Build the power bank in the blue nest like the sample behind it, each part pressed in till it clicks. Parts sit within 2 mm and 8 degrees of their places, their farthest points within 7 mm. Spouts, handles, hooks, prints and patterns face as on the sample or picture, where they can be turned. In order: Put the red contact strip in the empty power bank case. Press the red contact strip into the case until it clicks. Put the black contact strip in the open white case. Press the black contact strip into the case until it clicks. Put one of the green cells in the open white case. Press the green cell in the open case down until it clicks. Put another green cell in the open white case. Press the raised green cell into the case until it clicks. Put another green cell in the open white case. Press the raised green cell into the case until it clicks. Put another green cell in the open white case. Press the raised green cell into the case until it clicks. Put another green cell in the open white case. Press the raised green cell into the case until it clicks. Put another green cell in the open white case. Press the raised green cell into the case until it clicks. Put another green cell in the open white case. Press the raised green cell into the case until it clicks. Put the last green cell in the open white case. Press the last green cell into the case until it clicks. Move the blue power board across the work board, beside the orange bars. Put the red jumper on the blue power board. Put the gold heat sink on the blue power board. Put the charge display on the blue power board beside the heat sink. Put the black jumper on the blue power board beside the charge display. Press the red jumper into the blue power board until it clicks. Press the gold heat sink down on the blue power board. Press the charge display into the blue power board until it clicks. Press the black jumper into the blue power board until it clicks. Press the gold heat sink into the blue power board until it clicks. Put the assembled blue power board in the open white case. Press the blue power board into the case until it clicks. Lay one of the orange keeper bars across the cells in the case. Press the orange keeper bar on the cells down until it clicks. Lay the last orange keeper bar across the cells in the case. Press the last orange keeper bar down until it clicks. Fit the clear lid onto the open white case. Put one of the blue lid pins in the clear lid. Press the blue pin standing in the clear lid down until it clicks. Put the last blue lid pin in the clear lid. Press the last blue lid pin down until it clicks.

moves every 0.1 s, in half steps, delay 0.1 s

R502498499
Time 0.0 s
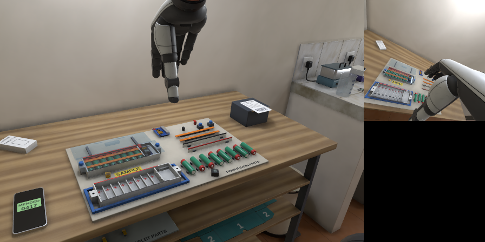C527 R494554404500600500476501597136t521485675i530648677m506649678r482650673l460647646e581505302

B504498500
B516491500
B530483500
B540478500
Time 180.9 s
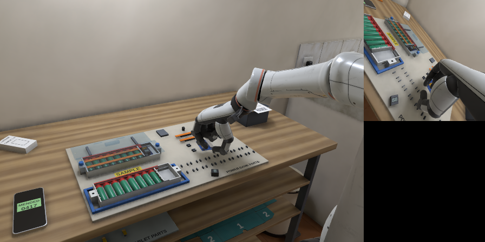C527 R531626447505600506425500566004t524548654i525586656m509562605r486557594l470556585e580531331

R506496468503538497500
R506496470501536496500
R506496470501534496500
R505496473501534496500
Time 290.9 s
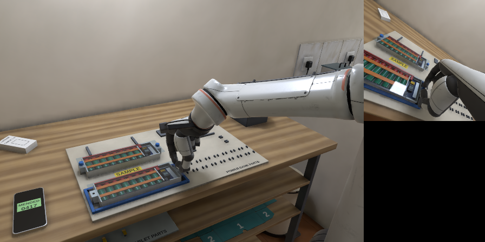C527 R504625424499600500462500592000t524552654i526580657m509564589r486561579l469560572e592533325

R502498499t500498500i500502500
R502490499t500497500i500503500
R502482499t500503500i500497500m499498517r500496515l501496512
R500484500t500506500i500495500
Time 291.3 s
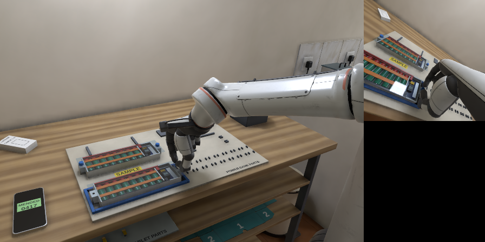C527 R504624423499600500462500592002t524550654i526583657m509564590r486561580l469559573e592533324

hold
Rt500504500i501495500m500501503
Rt500503500i501495500
Rt500503500
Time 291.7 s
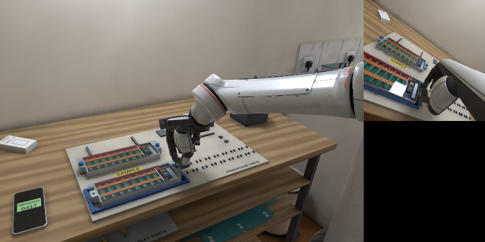C527 R504622423500600500462500592000t524557655i526577657m509561605r486557594l470556584e593533324

Rt500502499i500497498r500500499
Rt500503498i500496497m500499495r500500496l501500496
Rt500502499i500497498r500500496
R503500501m500500495r500500496l501501496
R505502502m500501496r500501496l500501497
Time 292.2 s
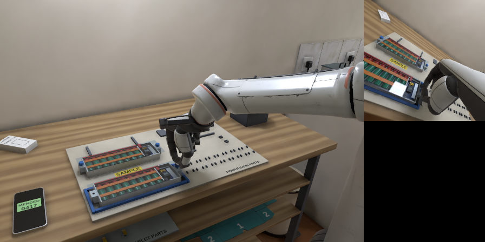C527 R504622423500600500462500592000t524558654i526575657m509561601r486557590l470556581e593533324

R505504502500498500500
R503506501r499501498
R502508499i501498499m499500499
R502514499
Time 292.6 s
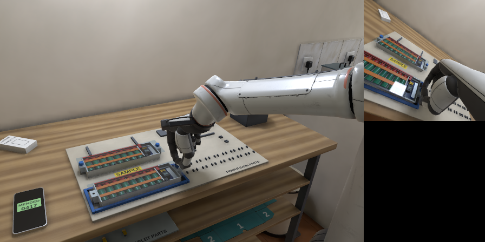C527 R504624424500600500461500592000t524558654i527575657m509562597r486558587l470557578e592533324

R502520499t501501499r500501499
R502528499t502508496i502491496r500501500
R503534497t503516492i503484491m500500499r500501498l501500499
R503540497t503520490i503481489m501501496r500501497l500501497
